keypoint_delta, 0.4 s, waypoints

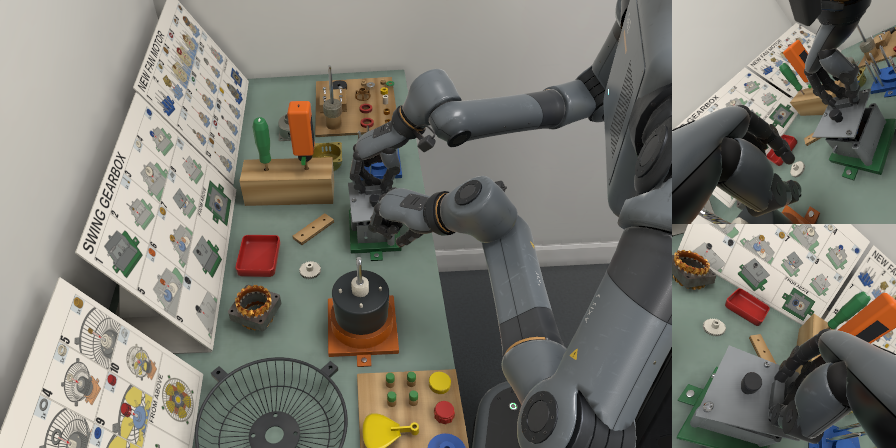R 26 828 949, 0 100 -5, -98 1 18, 11, tips 15 29 122, 26 70 125, 6 44 119, -14 43 57. L 50 787 775, -25 95 18, 77 31 -56, 9, tips 17 -29 124, 25 -64 125, 6 -44 75, -13 -41 67. Base. Camera 933, -4 70 71, 100 6 0

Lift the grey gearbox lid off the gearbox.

R502443507489500502511500498t506524492i498478494m500499500r500500500 L500500500503502497497499502t500500500i500500500m500500499r500500500 B500500500
